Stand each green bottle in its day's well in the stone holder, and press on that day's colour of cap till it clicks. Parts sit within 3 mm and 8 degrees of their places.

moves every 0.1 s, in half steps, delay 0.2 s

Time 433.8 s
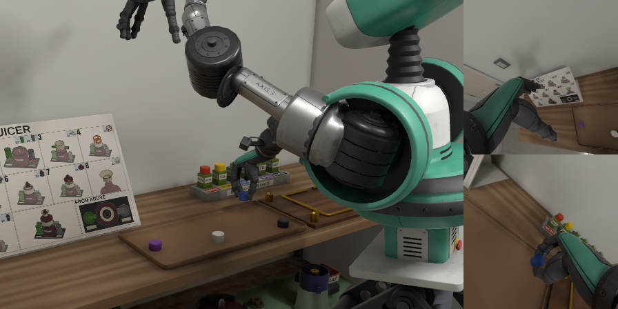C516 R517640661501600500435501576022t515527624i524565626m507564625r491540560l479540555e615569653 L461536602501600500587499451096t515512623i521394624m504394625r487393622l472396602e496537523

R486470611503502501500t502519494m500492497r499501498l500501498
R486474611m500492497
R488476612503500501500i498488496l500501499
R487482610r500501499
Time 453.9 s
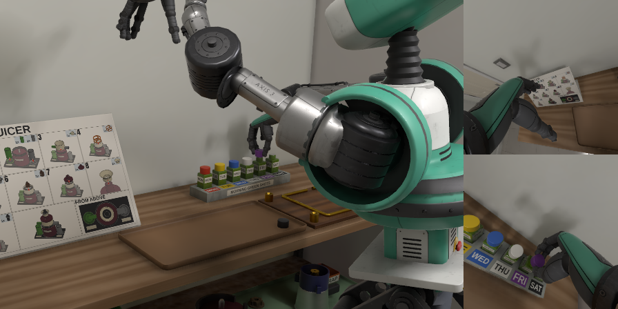C516 R530632730500600500436500577021t514527624i525564625m505563625r490543556l478541551e605568653 L461536602501600500587499451096t515512623i521394624m504394625r487393622l472396602e497537523

R500518500t505537484i497478492m500483492
R500520500
R500524500
R499530498
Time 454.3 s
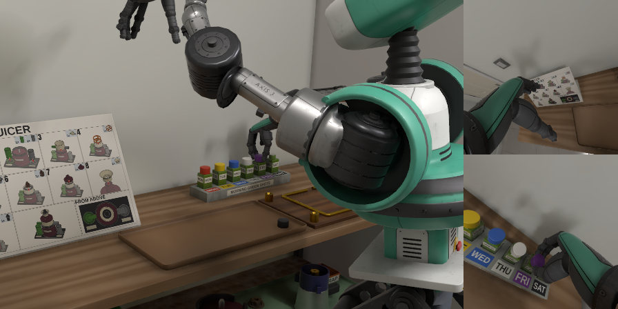C516 R530636731500600500436500577020t514528624i524564625m507563625r490543556l478542551e604570653 L461536602501600500587499451096t515512623i521394624m504394625r487393622l472396602e497537523

R500532500
R500536500i495481492
R500534500498498496500
hold
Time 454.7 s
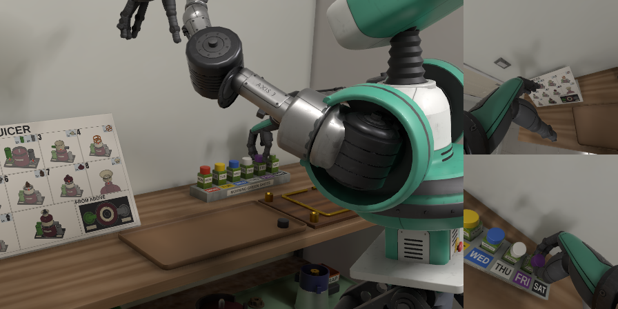C516 R530636731499600501436499577020t513528624i526562625m507563624r490543556l478542551e603571653 L461535601501600500587500451096t515512623i521394624m504394625r487393622l472396602e496537523

hold
R501514497t505530489i496486495m498487495
R501498497t501511498i498495499m499496499
R501496497t500499500i501500500m500500499
